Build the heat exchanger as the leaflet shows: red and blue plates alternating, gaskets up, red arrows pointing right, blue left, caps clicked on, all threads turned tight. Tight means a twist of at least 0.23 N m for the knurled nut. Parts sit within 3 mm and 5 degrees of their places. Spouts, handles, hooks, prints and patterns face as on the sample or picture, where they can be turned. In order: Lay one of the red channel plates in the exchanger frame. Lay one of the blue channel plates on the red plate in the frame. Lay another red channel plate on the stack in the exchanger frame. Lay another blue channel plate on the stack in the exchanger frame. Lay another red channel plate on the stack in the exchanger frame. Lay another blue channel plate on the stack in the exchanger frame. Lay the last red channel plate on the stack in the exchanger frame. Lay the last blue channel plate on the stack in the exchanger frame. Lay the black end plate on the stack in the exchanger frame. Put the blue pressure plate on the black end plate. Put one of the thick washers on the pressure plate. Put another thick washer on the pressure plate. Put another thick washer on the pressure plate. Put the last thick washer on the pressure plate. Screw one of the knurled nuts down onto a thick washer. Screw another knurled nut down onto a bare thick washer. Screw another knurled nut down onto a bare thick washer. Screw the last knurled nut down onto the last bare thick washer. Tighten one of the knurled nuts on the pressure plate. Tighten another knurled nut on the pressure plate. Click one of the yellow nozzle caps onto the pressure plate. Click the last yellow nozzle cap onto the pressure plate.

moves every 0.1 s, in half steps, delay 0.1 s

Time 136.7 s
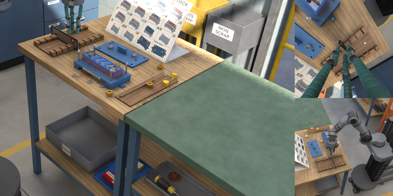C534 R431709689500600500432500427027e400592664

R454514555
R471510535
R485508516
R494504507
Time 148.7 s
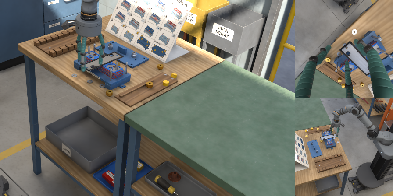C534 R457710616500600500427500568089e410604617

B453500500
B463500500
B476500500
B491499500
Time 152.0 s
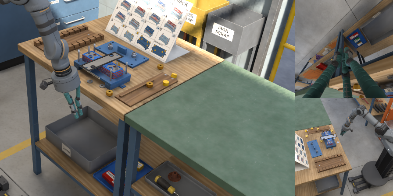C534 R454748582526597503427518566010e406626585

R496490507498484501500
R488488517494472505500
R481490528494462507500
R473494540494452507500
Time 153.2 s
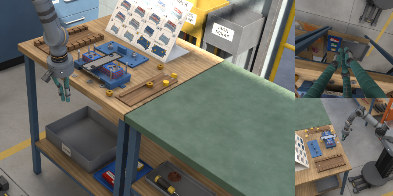C534 R438746605509599510404511474010e405621598

R469506549503442503500
R473510540503448503500
R478512531501458502500
R486512519501470502500
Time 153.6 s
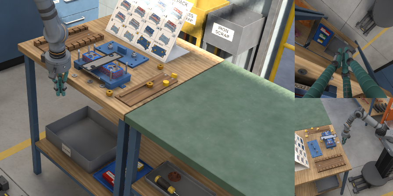C534 R431747615501599513424509436010e405621604

R495510509502482501500
R499506502502492501500
hold
hold
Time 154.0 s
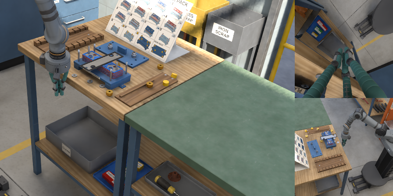C534 R429749618498599514435509425010e405624605

hold
hold
R501488498
R501470496498502499500
R506448493496502499500
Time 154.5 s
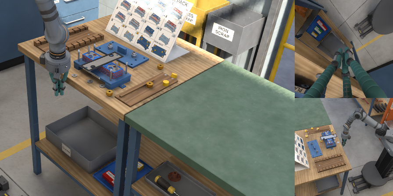C534 R429749618498599514435509425010e405623605

R514426494496500501500
R531410495494500500500
R547400497494502500540
R561394504494502500540
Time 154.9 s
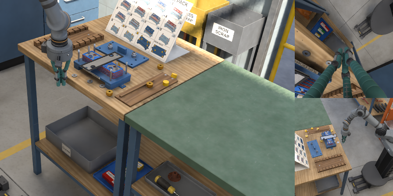C534 R431736617499599511434508425010e400612605

R569394506494502500540
R571404507492502500540
R567418506492502500540
R553454505494502500540
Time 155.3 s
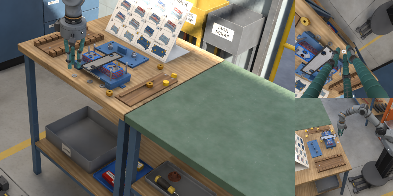C534 R446710618500600506433504426030e397607605

R539494503494502500539
R522530503
R510546501496500499500
R502538501
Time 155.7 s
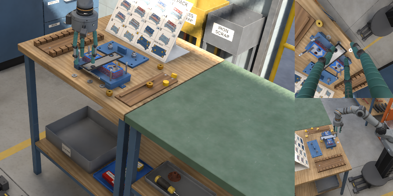C534 R455707619499600501432500427066e401614607

R499520502
R500508500
hold
hold
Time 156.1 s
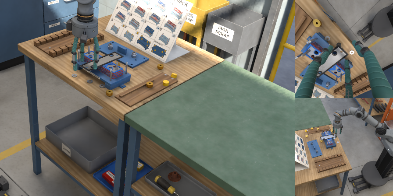C534 R455712619500600500432500427078e402616608

hold
hold
R502506501
R502514501
R502516501
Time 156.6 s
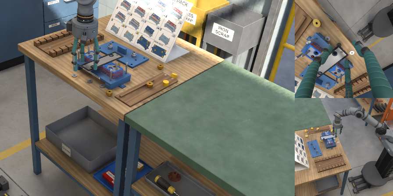C534 R455713619500600500432500427077e402617608

R500514500500502500474
hold
hold
R500500500
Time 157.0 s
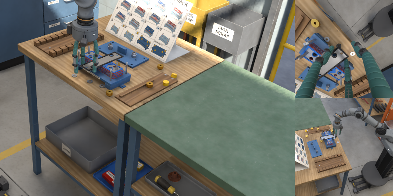C534 R455716619500600500431500427067e403618608

R500502500
hold
hold
hold
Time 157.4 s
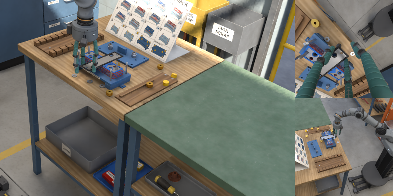C534 R455716619500600500431500427065e403618608

hold
hold
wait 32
R492496498
R481490492
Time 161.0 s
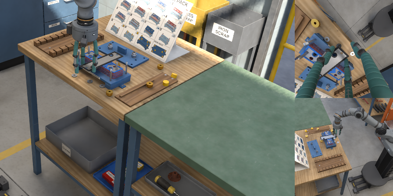C534 R455716619500600500431500427065e403618608

R462486482499502502500
R438486471
R412490459498504501500
R394494451497506503500
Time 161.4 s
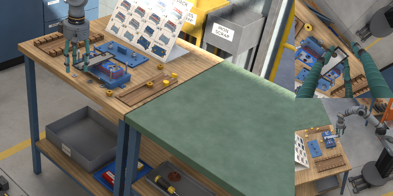C534 R445713614500600499431499428065e398610606

R386498449496504505500
R390506450498504506500
R408522460498504506500
R428538468496504505500
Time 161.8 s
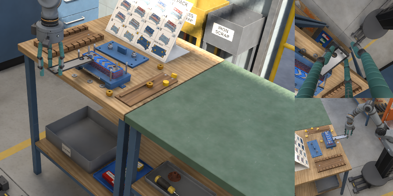C534 R421714603498600498428498431065e386596602

R456552480496504505500
R480556492497504503500
R492542498
R498524499500502500500
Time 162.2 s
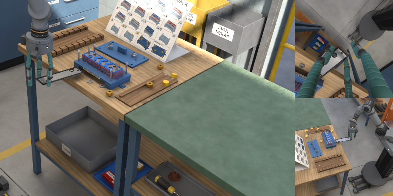C534 R413724599496600496426494433065e389599600

R498510499
hold
hold
hold
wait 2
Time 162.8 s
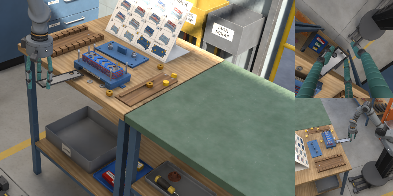C534 R413727599495600496426494433065e391601601

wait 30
R507504504
R514508510
R520508518
R524504524500498500500
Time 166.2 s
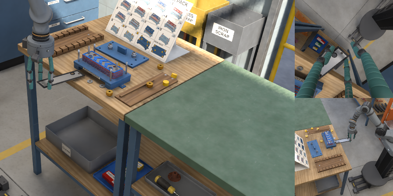C534 R414728600495600496426494434065e392602601

R524498524499498504500
R521496521496500505500
R516494515494500505500
R511494512494500505500
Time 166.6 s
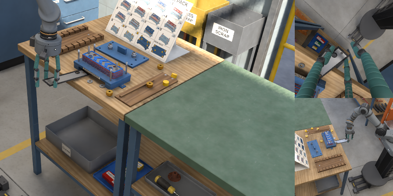C534 R419728604493600495426491433065e394605605

R508498509497500503500
R507500506498500501500
R507500506
R506500508499502502500
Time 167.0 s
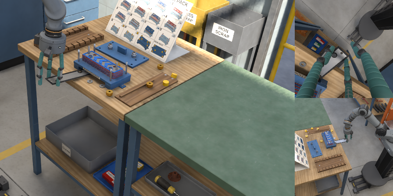C534 R421728607490599491426487434065e395607608

R496500513499508502500
R488500517500516500500
R482500524500522500500
R479500529500528500500
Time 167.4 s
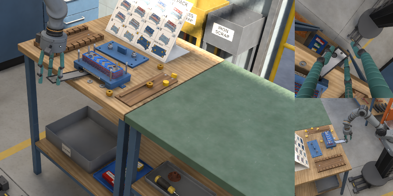C534 R421728610489599491422486439065e395607610

R481500534500530500500
R483500535500528500500
R487500529502522501500
R492498520502516501500
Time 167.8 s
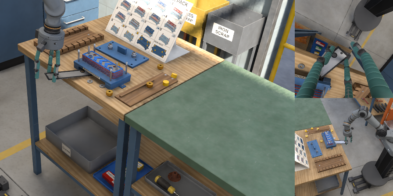C534 R417728617487599493411486457065e393607614

R502498501500500500500
R509500484500486500500
R517500470500474500500
R526500462501466498500
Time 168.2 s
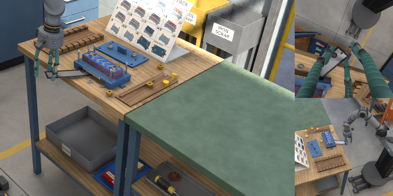C534 R416728618487599494410485458065e393607614

R531500461501464498500
R532500464500464500500
R529500473500470500500
R522500482500480500500
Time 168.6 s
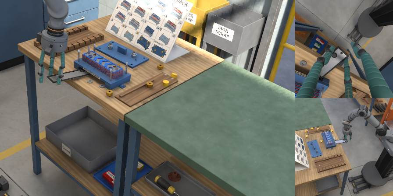C534 R423728609489599491425486436065e396608609

R506500495501496498500
R493500508501510498500
R485498521500520500500
R482498526500526500500
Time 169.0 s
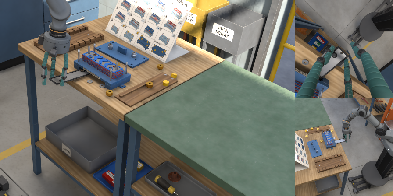C534 R425728607490599491429486431065e397609608

R481500530500530500500
R482500532500530500500
R486500533500530500500
R488498534500528500500
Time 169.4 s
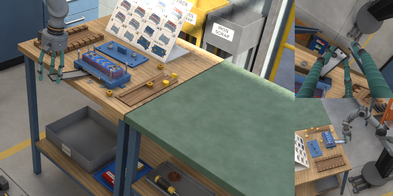C534 R421728614488599493415486449065e395608612

R491498529500522500500
R495500524501516498500
R498500512502510501500
R499500504502504501500
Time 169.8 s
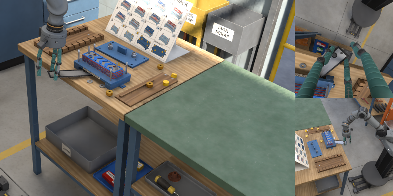C534 R418728621487599495408486465065e394608616

hold
hold
hold
hold
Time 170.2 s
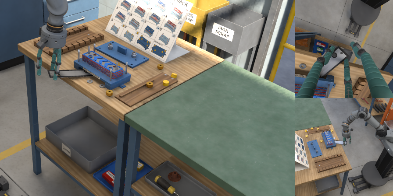C534 R418728621486599496407486466065e394608616

hold
hold
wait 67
R497500491498496499500
R493498481498490499500
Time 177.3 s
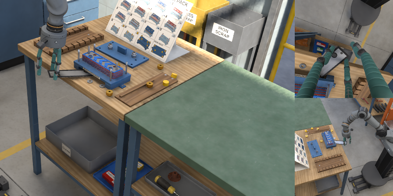C534 R418728621487599495407486466065e394608616

R495498467500482500500
R503498457499474502500
R508498452499468502500
R514498454499466502500
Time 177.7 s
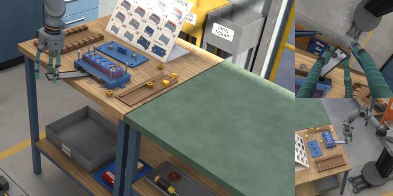C534 R418727614487599493412485454065e394607612

R518498460498468501500
R522498469498470501500
R521500479497476503500
R516500488497484503500
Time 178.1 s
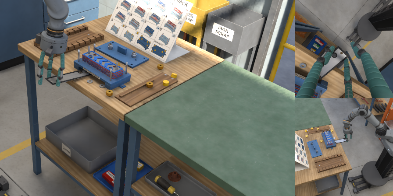C534 R422727605488599489428483433065e396608608

R511500497498490501500
R508502502498494501500
R505502506498498501500
R503502509498502501500
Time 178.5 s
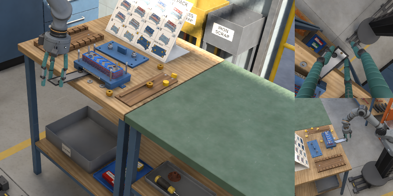C534 R425727604487598486433481428065e397609608

R498502512500506500500
R493500515500510500500
R492498514500512500500
R492500514500512500500
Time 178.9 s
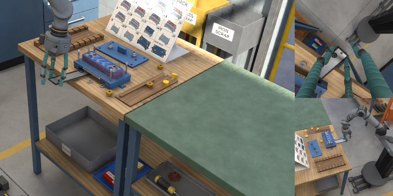C534 R424727607486598486429480432065e398610610

R492500512500512500500
R492500514500512500500
R493500515500510500500
R493500515500510500500
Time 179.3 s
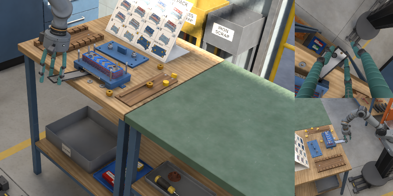C534 R422727610485598487424480439065e397610611

R492500514500512500500
R492500512500512500500
R493500510500512500500
R492500512499512502500
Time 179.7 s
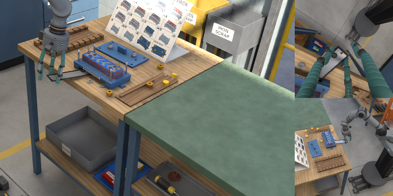C534 R421727613484598488419480445065e396610613

R492500512499512502500
R494500513500512500500
R496500513500512500500
R496500513500512500500
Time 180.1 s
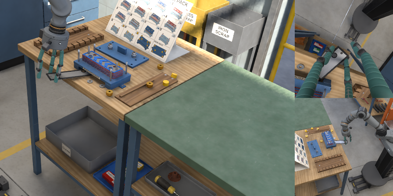C534 R419727616482598490414479453065e396610614

R493500515500512500500
R493500515500512500500
R496500513500512500500
R498500512502512501500
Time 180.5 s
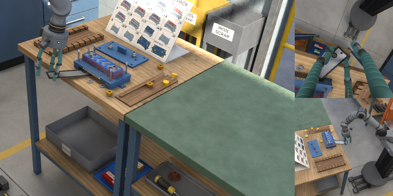C534 R418727619481598491410479462065e396610616

R503502509
R510502503
R517500493500492500500
R524500484500484500500
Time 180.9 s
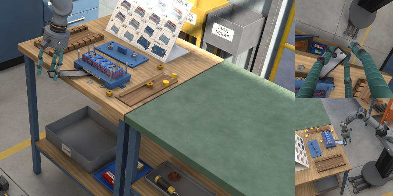C534 R419728620481598493409479465065e396611616

R532500478500480500500
R534500477500476500500
R535502479501478498500
R535500481501480498500
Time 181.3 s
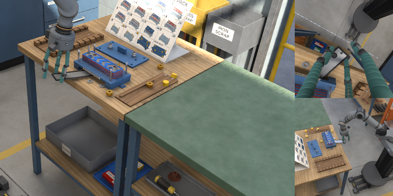C534 R426728616481598490416479450065e399614614

R534500485501480498500
R534500485501480498500
R536500486501482498500
R536500486500482500500
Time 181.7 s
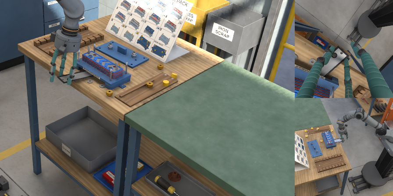C534 R433728612484598487424479438065e401617612

R537500488500482500500
R537502488499480498500
R539500489501480498500
R540500491501482498500
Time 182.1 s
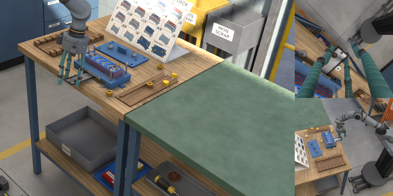C534 R440728610485598485432479429065e404622610

R538500499500484500500
R535500508500484500500
R531500514501484498500
R529500515501484498500
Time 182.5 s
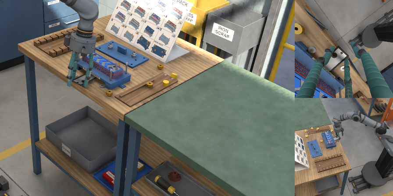C534 R449728610487598483444479420065e407629610

R526500516501486498500
R525502516501490498500
R521500515500492500500
R515500513500494500500
